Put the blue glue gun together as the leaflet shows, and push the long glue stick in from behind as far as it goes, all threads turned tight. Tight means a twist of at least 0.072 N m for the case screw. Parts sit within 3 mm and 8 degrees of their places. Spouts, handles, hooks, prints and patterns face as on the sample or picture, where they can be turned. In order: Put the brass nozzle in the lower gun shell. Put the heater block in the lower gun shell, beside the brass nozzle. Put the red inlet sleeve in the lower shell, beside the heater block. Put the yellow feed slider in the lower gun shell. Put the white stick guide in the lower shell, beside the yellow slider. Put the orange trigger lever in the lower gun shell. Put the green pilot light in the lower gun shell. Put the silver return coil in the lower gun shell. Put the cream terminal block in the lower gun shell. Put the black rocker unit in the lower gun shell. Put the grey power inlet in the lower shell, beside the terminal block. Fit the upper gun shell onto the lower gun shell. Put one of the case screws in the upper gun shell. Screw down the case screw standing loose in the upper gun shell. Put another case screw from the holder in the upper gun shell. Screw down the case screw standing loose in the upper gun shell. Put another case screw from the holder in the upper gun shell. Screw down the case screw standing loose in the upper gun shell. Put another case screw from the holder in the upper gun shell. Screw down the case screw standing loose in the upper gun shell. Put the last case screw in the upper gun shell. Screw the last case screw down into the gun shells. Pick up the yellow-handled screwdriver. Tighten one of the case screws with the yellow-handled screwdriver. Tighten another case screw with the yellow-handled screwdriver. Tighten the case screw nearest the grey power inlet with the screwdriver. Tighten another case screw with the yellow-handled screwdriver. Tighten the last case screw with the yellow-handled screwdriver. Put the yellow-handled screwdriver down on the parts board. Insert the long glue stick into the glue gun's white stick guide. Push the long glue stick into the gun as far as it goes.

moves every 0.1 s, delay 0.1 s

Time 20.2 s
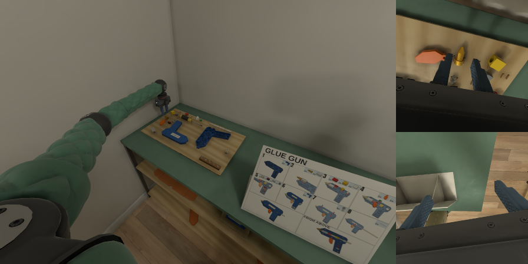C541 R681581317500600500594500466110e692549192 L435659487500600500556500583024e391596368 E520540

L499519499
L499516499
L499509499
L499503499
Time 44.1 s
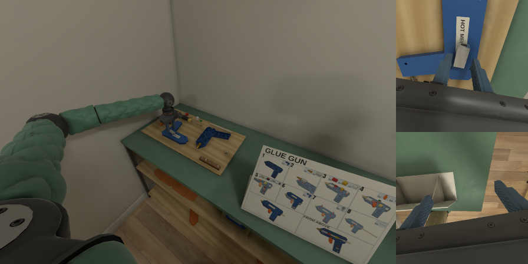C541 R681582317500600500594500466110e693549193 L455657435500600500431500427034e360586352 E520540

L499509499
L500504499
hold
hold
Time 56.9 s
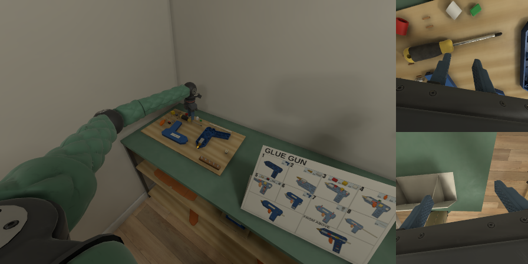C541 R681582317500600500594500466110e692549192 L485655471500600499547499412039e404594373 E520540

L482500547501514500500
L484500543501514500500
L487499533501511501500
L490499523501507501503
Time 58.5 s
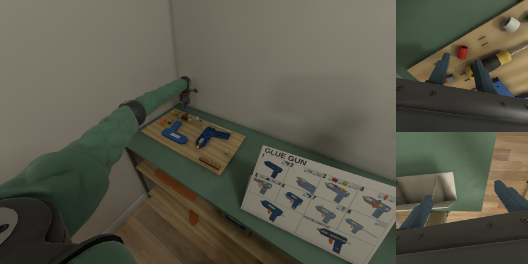C541 R681582317500600500594500466110e692549192 L476657497500600500521500402042e427588380 E520540

L500518498e526504501
L499514498e525502502
L499508498
hold
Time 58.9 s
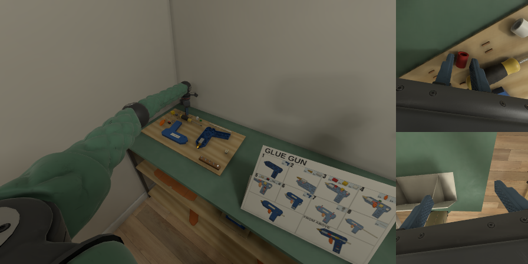C541 R681582317500600500594500466110e692549192 L476665497500600500522500402029e430590380 E520540

hold
L498498499
hold
hold
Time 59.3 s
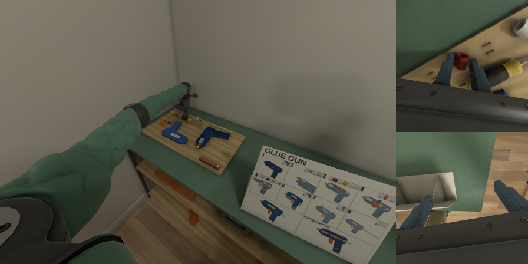C541 R681582317500600500594500466110e692549192 L476666497500600500522500402029e431591380 E520540

hold
hold
L499498497
hold
hold
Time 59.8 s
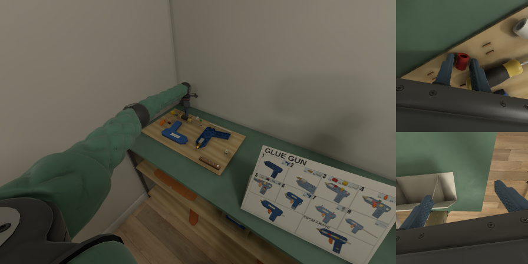C541 R681582317500600500594500466110e692549192 L476666497500600500522500402029e430591380 E520540

hold
L500498498500500500486
hold
hold
hold
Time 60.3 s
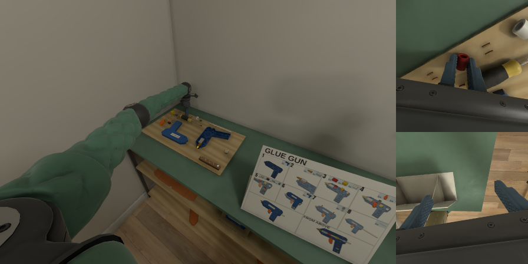C541 R681582317500600500594500466110e692549192 L476666497500600500522500402019e430591380 E520540

hold
hold
L498488498
L499477498
L501468493500498499500
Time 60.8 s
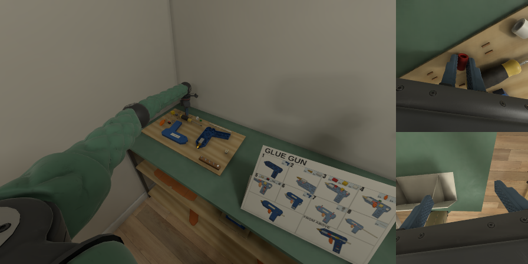C541 R681582317500600500594500466110e692549192 L476665497500600500522500402017e430591379 E520540

L505467485500496499500
L510477472500491500500
L517490459500486500500e476507494
L520499453500484500500
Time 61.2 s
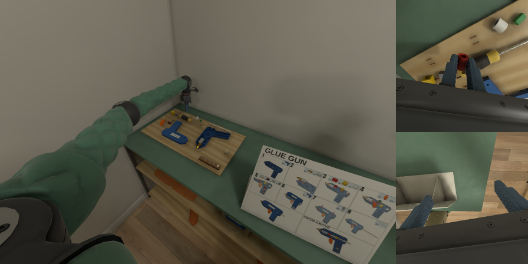C541 R681582317500600500594500466110e692549192 L479653491500600500529500404017e419588378 E520540

L521499453500484499500
L522500451499484499500
L520500452499484499500
L520500451499484500500
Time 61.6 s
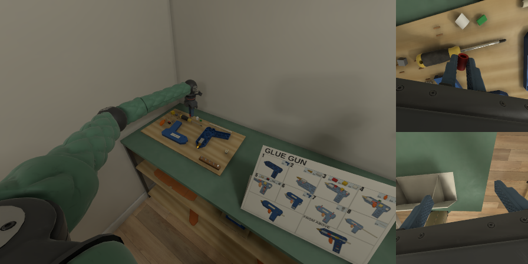C541 R681582317500600500594500466110e692549192 L488653471500600501550501414017e405593374 E520540

L521500451499484500500e494510495
L521500451499484499500e496509496
L521500451499483499500
L521500451499483500500
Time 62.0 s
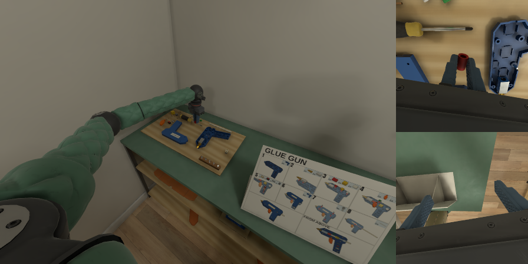C541 R681582317500600500594500466110e692549192 L497653451500600501569501428017e398597371 E520540

L521500452499484500500
L520501454500485500500
L517504459500486500500
L510510475499492499500
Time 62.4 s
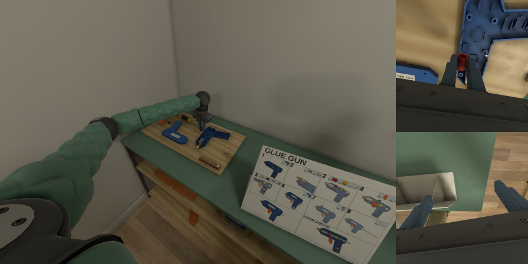C541 R681582317500600500594500466110e692549193 L506653431500600501584501446017e396602368 E520540

L503516490499497499500
L499514498
L499508499
L499503499
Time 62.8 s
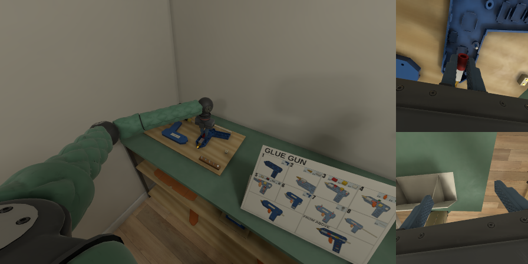C541 R681582317500600500594500466110e692549193 L509659425500600500588500453017e396606367 E520540

hold
hold
hold
hold
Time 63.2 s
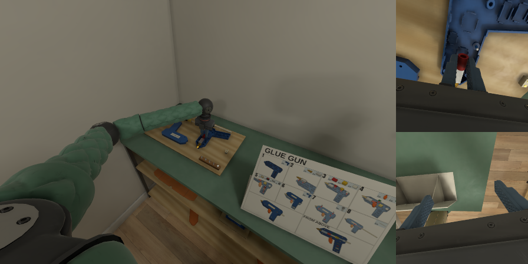C541 R681582317500600500594500466110e692549193 L509660425500600500588500453017e396606366 E520540

hold
L499499500
L499499500
Le506498503
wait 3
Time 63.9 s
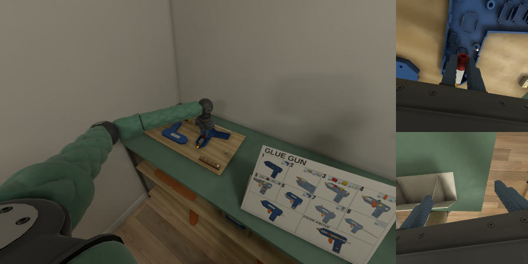C541 R681582317500600500594500466110e692549193 L509660425500600500588500453017e396605367 E520540

L499500500
L499502500
L499504499
L499505499
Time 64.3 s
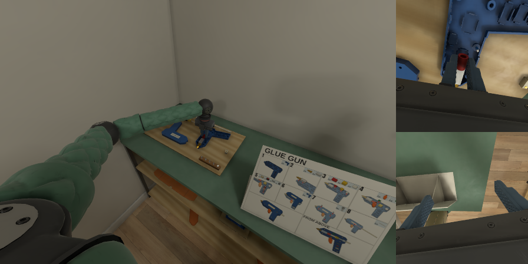C541 R681582317500600500594500466110e692549193 L509661425500600500588500453017e396606367 E520540

L498505499
L498505499
L499505500
L499504500
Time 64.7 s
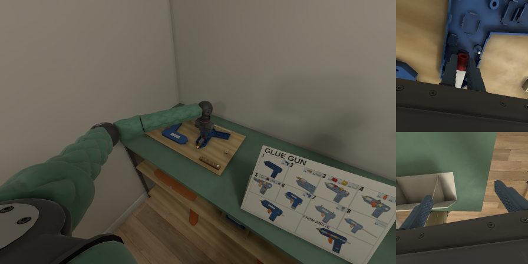C541 R681582317500600500594500466110e692549193 L509664425500600500588500453017e396607366 E520540

L499502499
hold
hold
L499499500500500500508
hold
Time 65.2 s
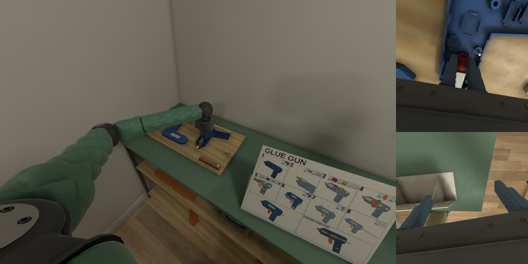C541 R681582317500600500594500466110e692549193 L509665425500600500588500453017e397608366 E520540

hold
hold
hold
hold
L499488499
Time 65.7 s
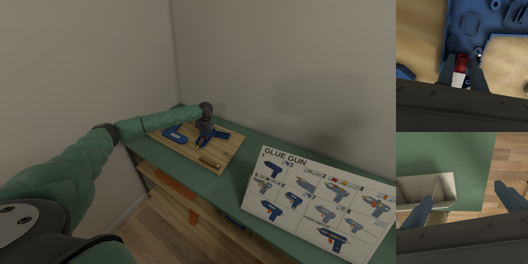C541 R681582317500600500594500466110e692549193 L509665425500600500588500453025e397608366 E520540

L498477501
L492470508500501500500
L485471516500503500503
L476481528500505500500
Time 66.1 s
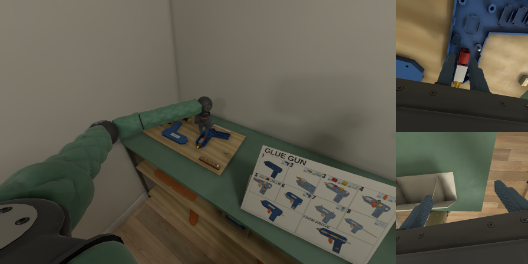C541 R681582317500600500594500466110e692549193 L507656427500600500588500452025e396605367 E520540

L469493537500506500504
L466500540500506500500e499491503
L466500541500506500500e501490504
L467499539500506500500
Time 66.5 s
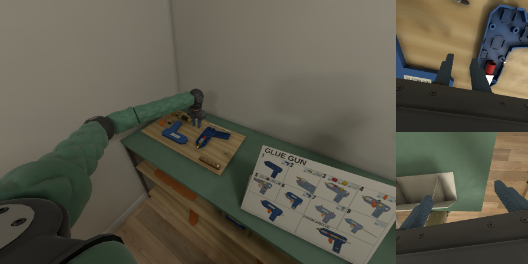C541 R681582317500600500594500466110e692549193 L495653443500600500583500444030e393600367 E520540

L467500539501506500505
L466500540501506500500
L466500540501506500500
L466499541501506500500
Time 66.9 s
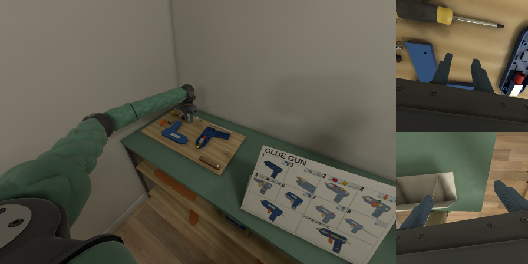C541 R681582317500600500594500466110e692549193 L481654460500600500578500437035e393596368 E520540

L467499540500506500504
L467500540500506500500e522492511
L467500540501506500500e524490512
L467499540501506500500
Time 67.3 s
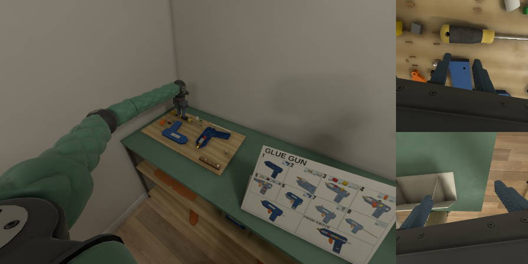C541 R681582317500600500594500466110e692549192 L467654478500600499572499430039e397593371 E520540

L468499539501506500504
L468499540501506500500
L468500538501506500500
L475500529501505500500
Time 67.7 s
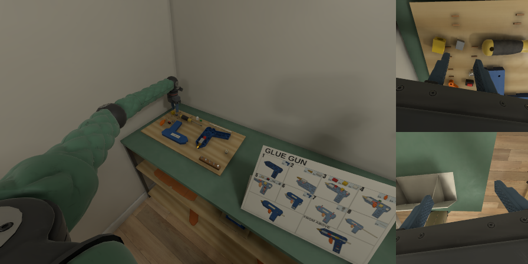C541 R681582317500600500594500466110e692549192 L453655495501600499565499424043e407589375 E520540

L483499519501503501500
L491498509
hold
hold
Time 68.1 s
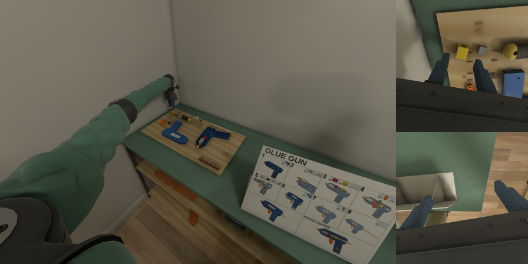C541 R681582317500600500594500466110e692549192 L447655503500600500562500422043e418585379 E520540

hold
L499507498500501500489
L500515497500501500488
L500519497
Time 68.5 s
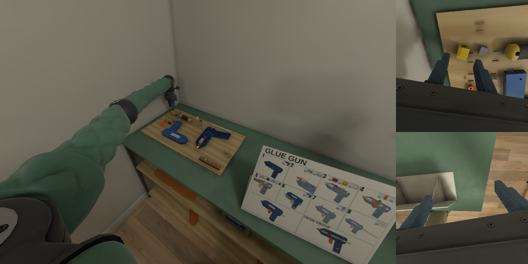C541 R681582317500600500594500466110e692549192 L447657503500600500561500421043e419586379 E520540

L499519497
L500515497
L499509497
L499503497
